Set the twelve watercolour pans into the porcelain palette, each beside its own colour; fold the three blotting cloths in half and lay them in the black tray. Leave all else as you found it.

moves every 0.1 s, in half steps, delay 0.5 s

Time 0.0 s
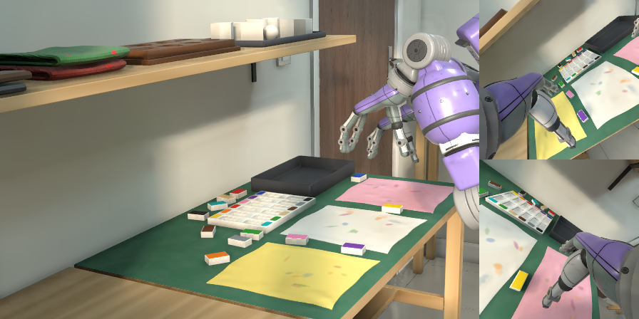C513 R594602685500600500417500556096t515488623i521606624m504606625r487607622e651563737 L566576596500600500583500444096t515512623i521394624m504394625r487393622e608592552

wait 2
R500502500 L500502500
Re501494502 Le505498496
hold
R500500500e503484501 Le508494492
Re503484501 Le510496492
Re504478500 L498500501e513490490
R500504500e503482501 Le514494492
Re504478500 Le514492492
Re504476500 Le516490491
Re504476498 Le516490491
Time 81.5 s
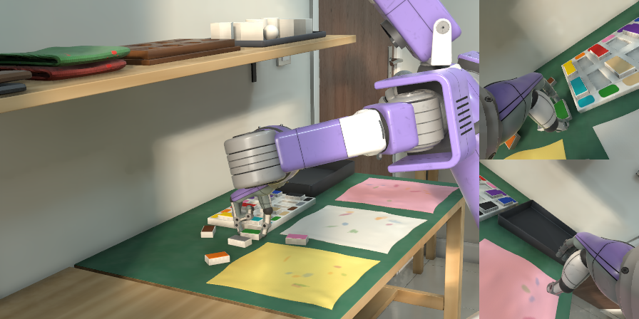C513 R586612738500600500415500552061t515509625i524585625m506585625r490540566e682562713 L503629632500600500591500459026t515482624i515426625m506456567r490459559e505569549

L525506587500512500500e493506587
L520516570500510500500
L511526541500506500500
L504524514
L501516502
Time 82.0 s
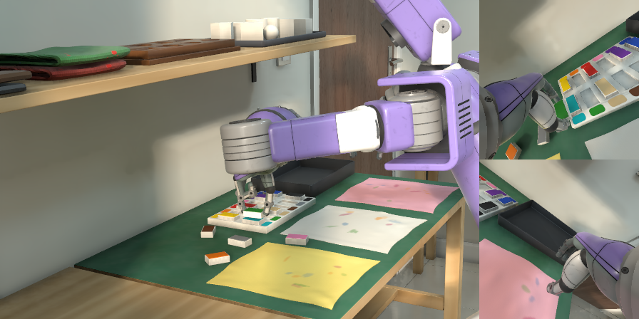C513 R586612738500600500415500552061t515509625i524585625m506585625r490540566e682562713 L506619644500600500589500454026t515482624i515426625m506455564r490458556e502565560

L500506500
hold
L499502498
hold
hold
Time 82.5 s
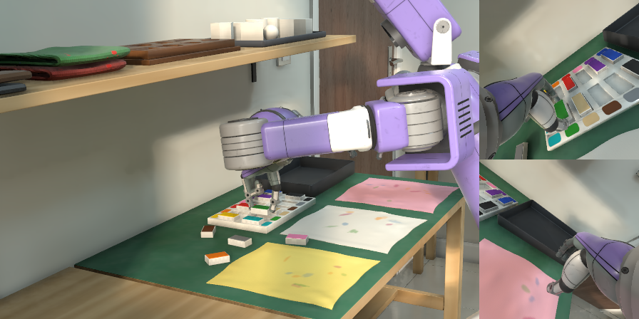C513 R586612738500600500415500552061t515509625i524585625m506585625r490540566e682562713 L510624658500600499585499448026t515482624i515426625m506455564r490458556e501568575

hold
hold
hold
L500502500
L500504500500502500500
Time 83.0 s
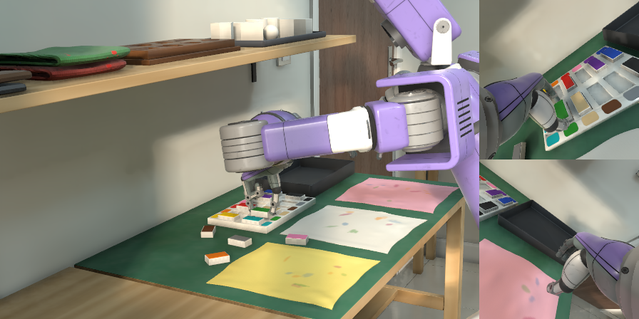C513 R586612738500600500415500552061t515509625i524585625m506585625r490540566e682562713 L510625658500600500585500448026t515482624i515426625m506455564r490458556e501568575

L500506500
L500506500
L500506500
L500506500
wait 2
Lt501491499i501509499m500500499r500499500
Lt500497500i500503500
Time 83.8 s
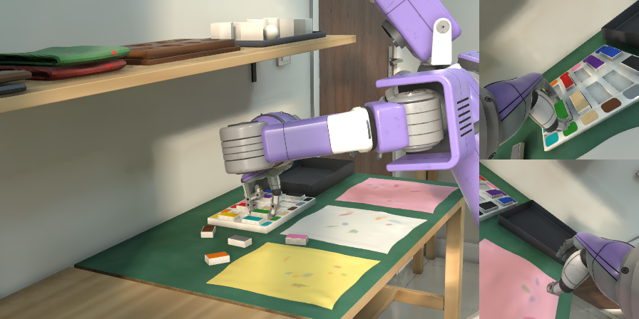C513 R586612738500600500415500552061t515509625i524585625m506585625r490540566e682562713 L510626658500600500585500447026t515482624i515426625m506455564r490458556e502569575

Lt500501500i500499500m500500501r500501500
Lt500501500m500500501r500501500
Lt500502500i500498500
Lt500502500i500497500
Lt500503500i500496500
Li500495500
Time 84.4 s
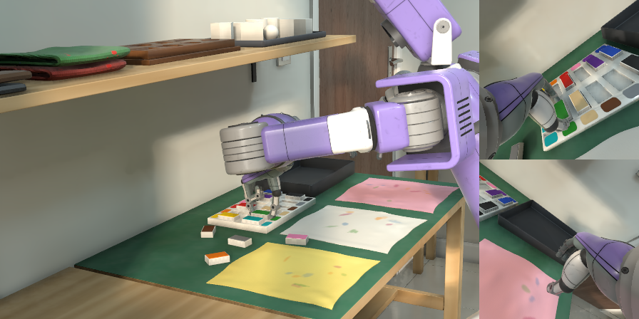C513 R586612738500600500415500552061t515509625i524585625m506585625r490540566e682562713 L510626658500600500585500447027t515483624i515426625m506455563r490457556e502569575

Lt500501500
Li500497500
hold
hold
hold
L500480500i500501500
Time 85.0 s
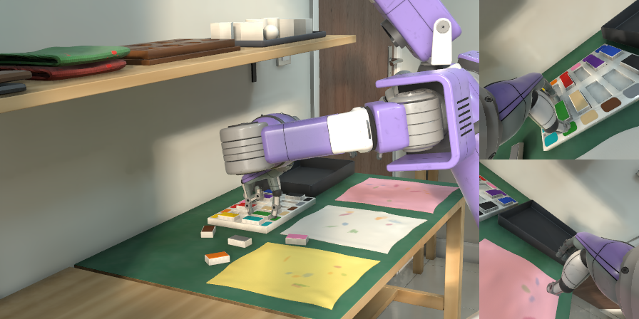C513 R586612738500600500415500552061t515509625i524585625m506585625r490540566e682562713 L510627658500600500585500447033t515486624i515421625m506455564r490458556e502569575

L498462494
L490462472m500501503r500501503e497474467
L480472446500502500500t500501500m500500506r500501505e499476435
L471484425500504500500m500501507r500501508e505484407
L467492416500506500500m500500506r500501506e514490397
L467498414m500500504r500500505e520490392
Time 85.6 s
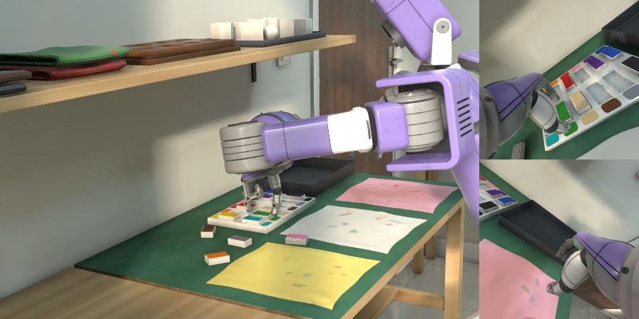C513 R586612738500600500415500552061t515509625i524585625m506585625r490540566e682562713 L510624658500600500585500447034t515487624i515419625m506455564r490458556e501569575

L468502413500504500500i500499500m500500503
L468504413499504498500
L468508418499504498500r500500501
L476514443500504500500
L487520469
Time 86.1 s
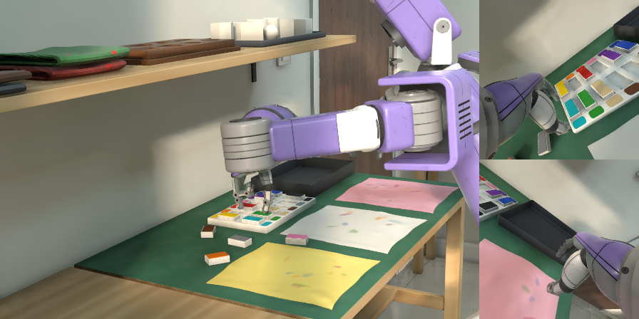C513 R586612738500600500415500552061t515509625i524585625m506585625r490540566e682562713 L503619641500600500583500445034t514487624i515420625m506456572r490460564e502564557

L495516489
L498510496
hold
hold
hold
